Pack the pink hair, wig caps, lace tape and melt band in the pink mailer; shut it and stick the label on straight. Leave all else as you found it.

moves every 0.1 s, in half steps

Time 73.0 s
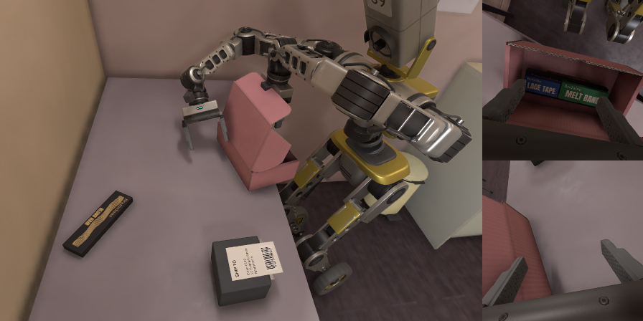C544 R497653422532567433405526480100e521605517 L542633441500600500543500410096e571569375

R471488514 L547480511500478500500
R468484519 L553486511500458500500e516468501
R467476527 L553494508499438499500e519462504
R468468531503508497500 L547502503500418497500e520462505
R473462532508518494500 L540512499501402499500e521464504
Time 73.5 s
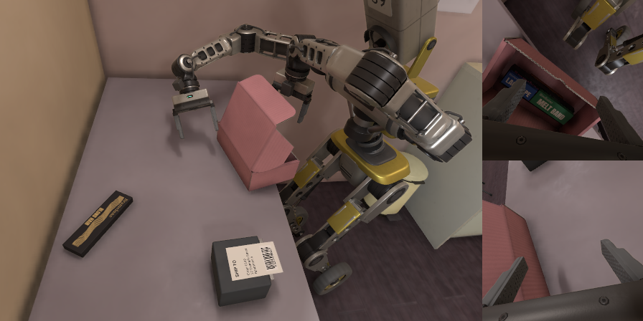C544 R488646429531567433405527484100e521604518 L556631443500600500584500446096e575561375

R476460535514534488500 L532520495500394500500e521466506
R477460536516548482500 L524524492500388500500e522466512
R476460538519560477500 L517528491500386500500e523466516
R476460538520568475500 L511528491500386500500e522468520
R476460538517580473500 L507528493500388500500e522470526
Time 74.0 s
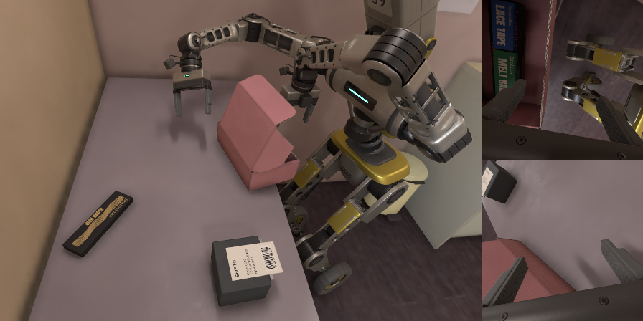C544 R482635439509575434417542537100e526597526 L561638441500600500589500545096e581551379

R473460538513590471508 L505526494501388499500e521472530
R473460538507596469500 L501526496501390499500e511486524
R473458538502600469500 L497522497500392500500e496504510
R473460538495602470500 L499522499500394500500e487514502
R473458538486602474500 L497522500500396500500e490512502
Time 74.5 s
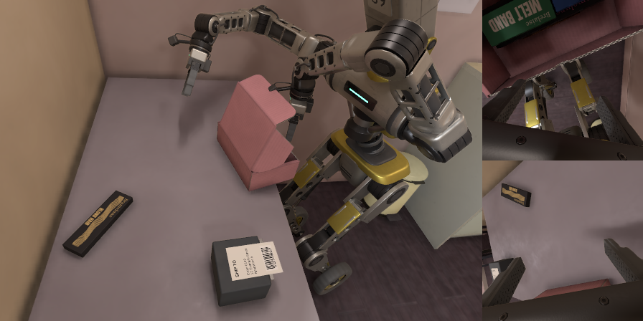C544 R475624449473579444491556583108e533592535 L561644440500600500510500599096e582549383

R476460538479598478500 L497524500500408500500e490512505
R477464536477592481500 L496528499500422500500e484518502
R480468530475580485500 L496536496500446500500e479526499
R482474525476570488500 L494542497500466500500e476532499
R486480517474562492500 L494538497500484500500e479530496
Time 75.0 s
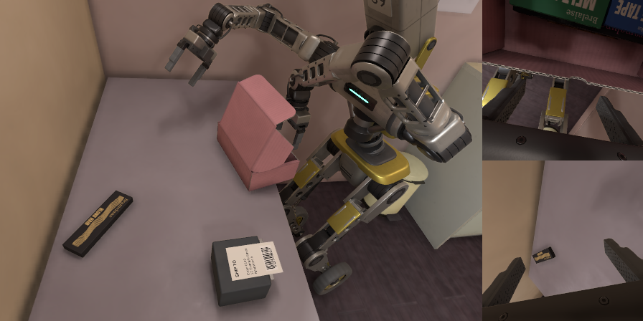C544 R469615457446573458553568551108e537591539 L560654439500600500458500591096e578555384

R489484515476554494500 L494530497e481526496
R495492509484532496500 L497518497e490516499
R497498503494512500500 Le497506500
R500500500
hold
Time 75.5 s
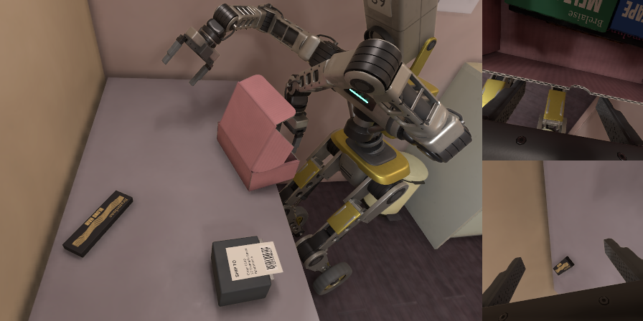C544 R468614459439570463563571532108e538591539 L560657439500600500457500590096e575559383

L500500500
R500500500
L496500499499500501500
L487500493497498506500e498502496
L478500488497498509500e495508490
L470500485496500510500e492512485
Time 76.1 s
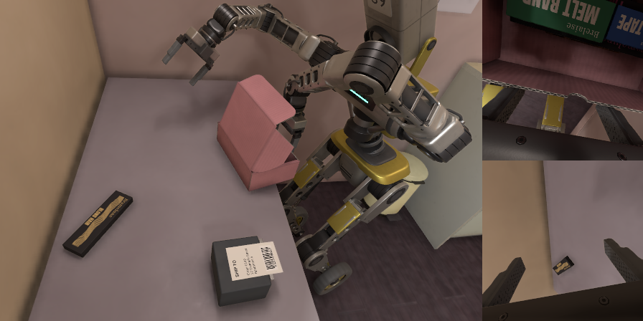C544 R468614459439570463562571533108e538591539 L557657438497600499457500590096e575559383

L464500483495500509500e489518482
L457500479496500507500e491520480
L454500479497500506500e494516483
L454500479
L455500477
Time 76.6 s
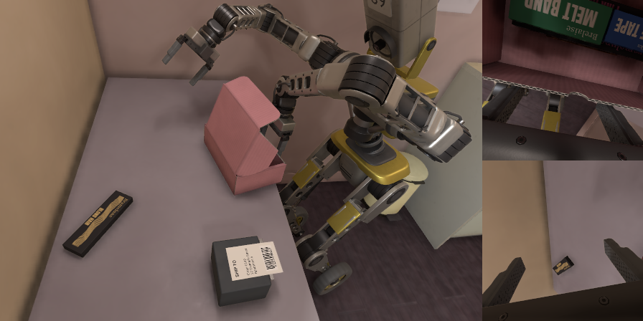C544 R468614459439570463562571533108e538591539 L545657432491599495457500590096e573564378

L455500477
L457500479
L457500479
L458500480
L461500483
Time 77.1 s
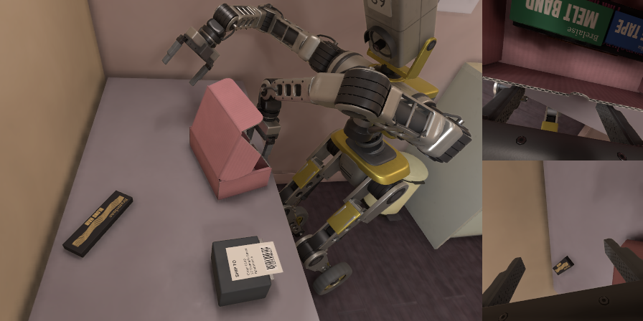C544 R468614459439570463562571533108e538591539 L533657426491600496457500590096e571568374

L473500488
L487500493
hold
hold
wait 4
L501498501
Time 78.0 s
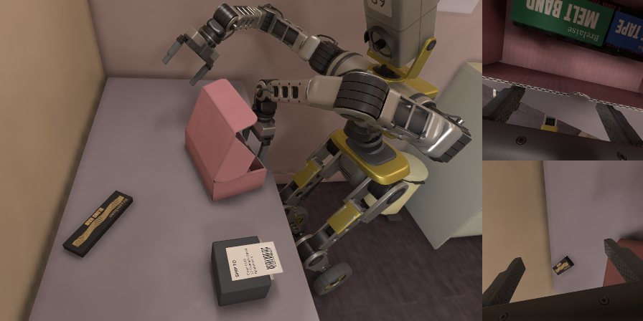C544 R468614459439570463562571533108e538591539 L531657425491599495457500590096e571570373

hold
hold
hold
L520486505e509478503
L541470503
L553452473
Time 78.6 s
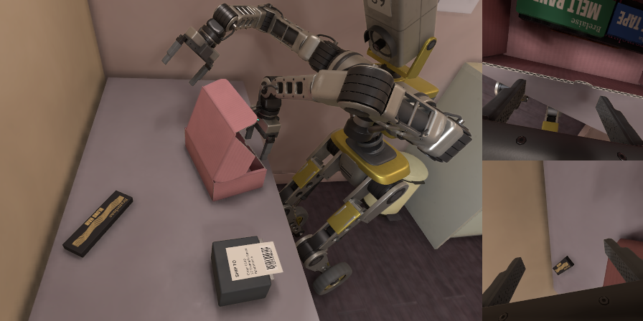C544 R468614459439570463562571533108e538591539 L535653426491599496457500590096e573565373

L554440436499504501500
L554434413493520510500e571436421
L551432405484542520500
L538432398474558528500
L519434392466568531512
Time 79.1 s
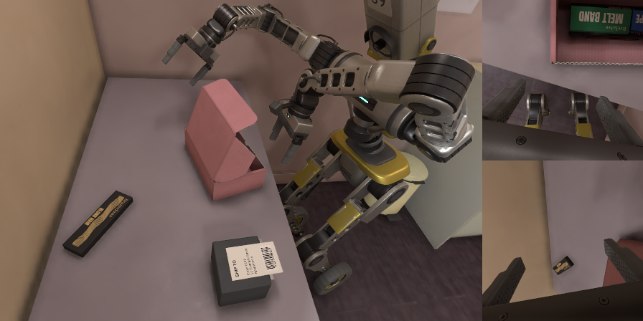C544 R468614459439570463562571533108e538591539 L548636404475596490482506598096e592550353

R507500498497500506500 L493438384453576533500e597468437
R515500495495500511500 L471442382442580533500e590480445
R525502493491500516500 L448444389432580532500e572492458
R529502492491500519500 L430448399426574529500e551498471
R532500492491500522500 L409450434424562525500
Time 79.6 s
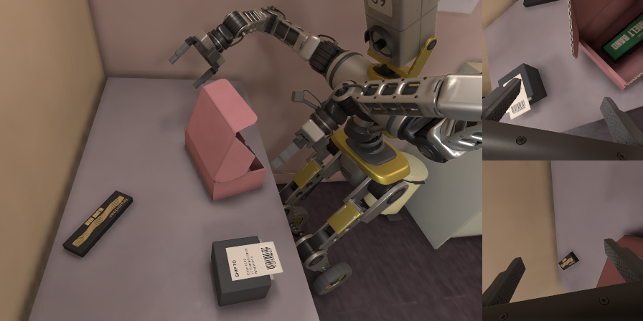C544 R473614457432561459554579528108e542594543 L539621375436573476539557572108e613546339

R531500493491500522500 L396456468427550522500
R524500495491500519500 L407468497436540519500
R517500497492500514500 L434478509445530515500
L465488508468516508500
L486496503489506503500
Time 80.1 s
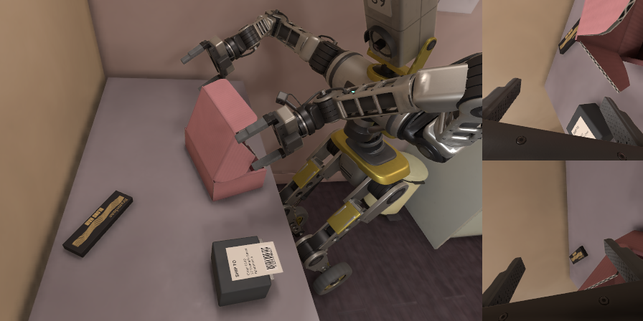C544 R479614456424547456542588522108e547597547 L520614373418548469544587521108e604544347

R501500499
hold
hold
hold
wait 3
Le497508492
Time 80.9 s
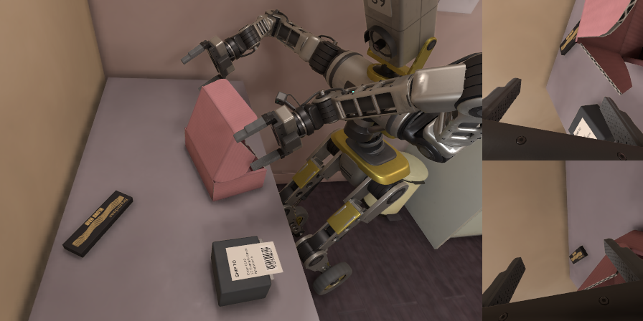C544 R479614456424547456542588522108e547597547 L519614373418547469544588519108e604545347

Le492530468
Le490550449
R499500499 Le487562447
Le487564449
L499500499e487566455
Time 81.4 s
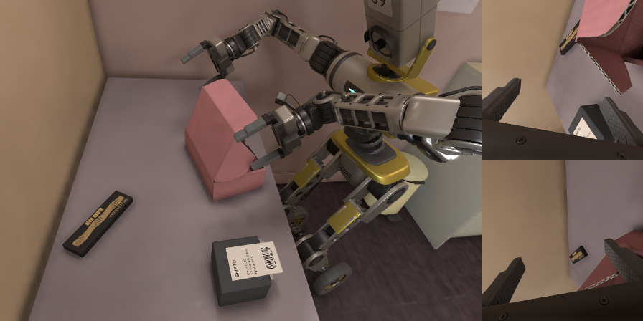C544 R479613456424547456542588522108e547597547 L519614373418548469544588519108e601557336

Le489568459
Le488568466
L500500500e488562475
Le494538486
hold
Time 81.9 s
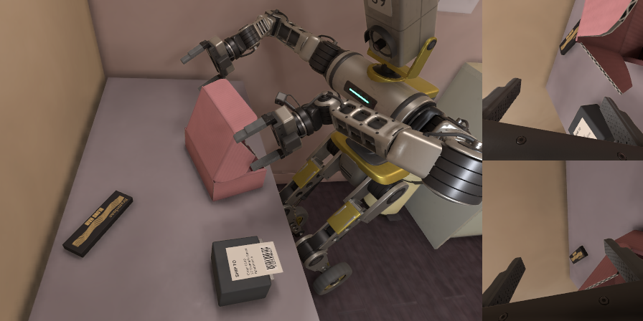C544 R479614456424547456542588522108e547597547 L519614373418548469544588519108e599572328

hold
hold
hold
R505500489499500501500 L495502511499500501500
R512502478 L489502523
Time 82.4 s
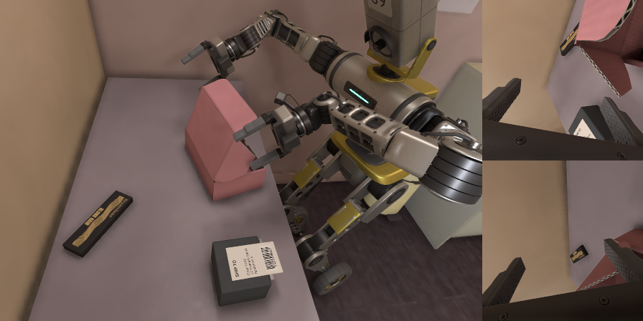C544 R480613454424547455541588522108e546597547 L519614374417547468543588518108e598573329

R516504477 L490504529
R518506481 L494504527
R523506481 L498506528
R529508475500498500500 L498508534500502500500
R532510472501492501500 L497510541499508499500
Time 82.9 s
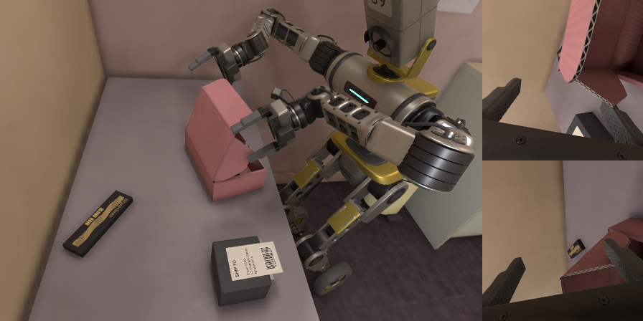C544 R486615448424547455541588523108e543596544 L517615382417547469543588517108e591573334

R533510468504484501500 L494508544496516499500
R527506468509472503500 L493506543491528497500
R520504470510464504500 L491504533490536496500
R511502483504474504500 L495502517493526496500
L497500506
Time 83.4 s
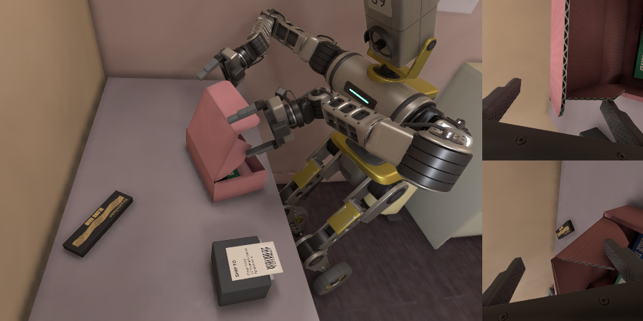C544 R491616442434547442531588536108e543596544 L516617390413548485548588501108e591573334

R500500500500498500500
hold
L500500500
R503500497501496499500 L500500503500506500500
R512506487510472498500 L499504507497530492500e532494475
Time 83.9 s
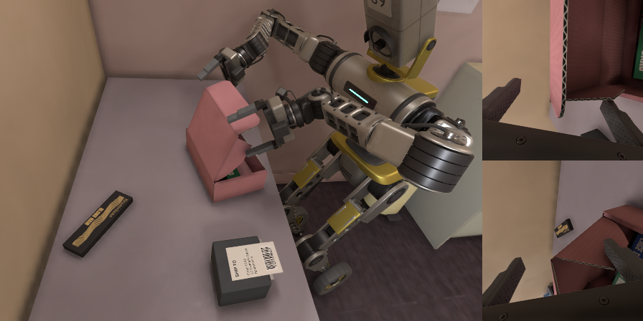C544 R491617442435548441531587537108e543596544 L516617391413548486548588500108e591573334

R519510477517448497500 L499508510492556485500
R516508477518440492500 L498508514494564480500
R512506481518438489500 L495510517496564477500e545476482
R511504483514442488500e475480480 L494506519499558480500e528464499
R511504485511450488500 L496502516501550484500e514476502
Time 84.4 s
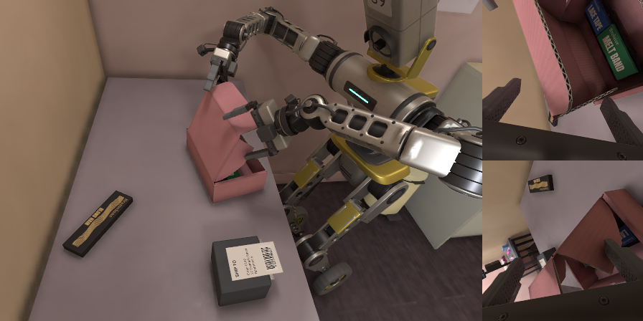C544 R495619437478563426509577563108e540594542 L515619395429564530554577466108e603568328

R512504487511454491500 L498502514502544486500e498510496
R512506490511454491500 L498504514501544487500e484552485
R515504490510448490500 L499506518501552487500e470596480
R518504489510440490500 L505508518501562484500e457604493
R515504492505452491500 L508506515502550489500
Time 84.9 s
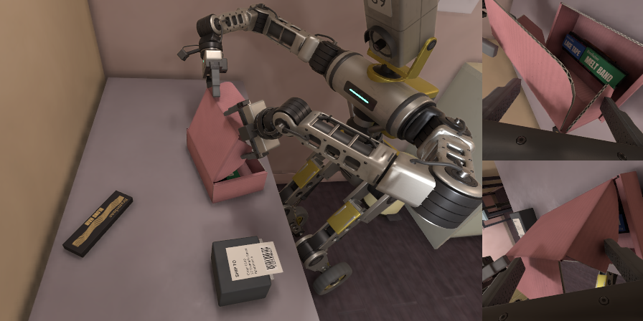C544 R499620434518571432484571569108e530590532 L515620398459571558543570444108e597583325

R508502497503476494500 L505500510504526496500
hold
hold
R501502501499498501500 L503502503499502501500
R516508507497486506500 L514508508496518504500
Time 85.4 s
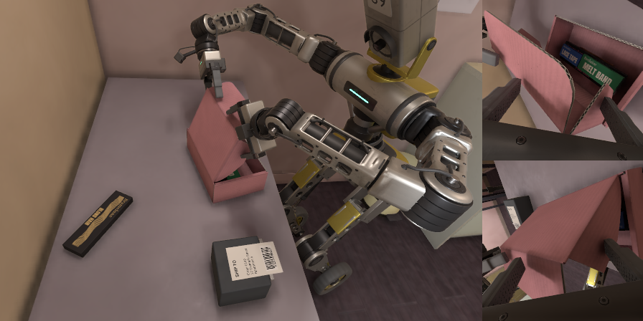C544 R499620434524571433480571568108e528589529 L515620399464571561539571441108e595587326

R533518512496474510500 L529516513495532509500
R537530513493472513500 L534530516495532514500
R536540514492476517492 L536540514494526519491
R535546521489474523500 L539548511491526522500e521522484
R532548527487470526495 L540550504488530527496
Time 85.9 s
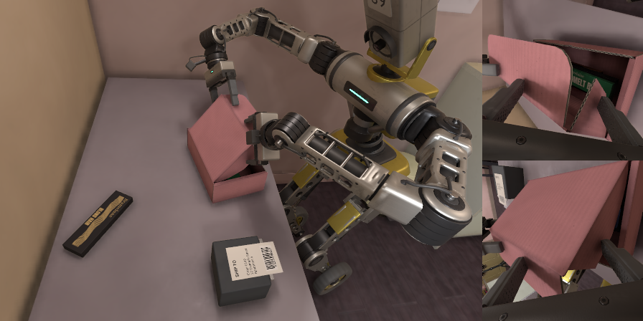C544 R509629439529571436451569554096e532593534 L525630403471571564509569428097e598593323

R522550526487468529500 L534550496487534529500
R509550520487468529500 L522548488487534529497
R490540510490470526500 L504540481488528527500
R479528505491476522500 L491528480491524522500
R483516501493486513500 L491514486495514511500
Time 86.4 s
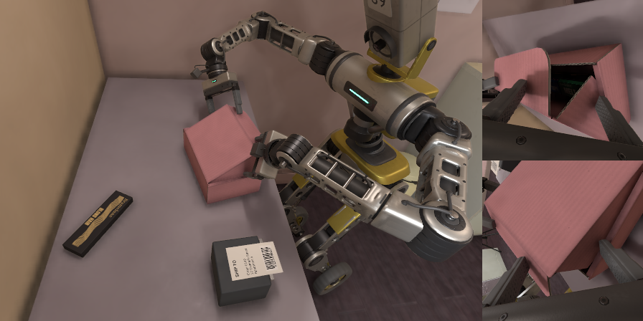C544 R509640443529571435426559531096e535597537 L528640399471571565474559424094e602601320

L496506496
hold
L500500500500500500503
R500500500
R500498500
R497484506
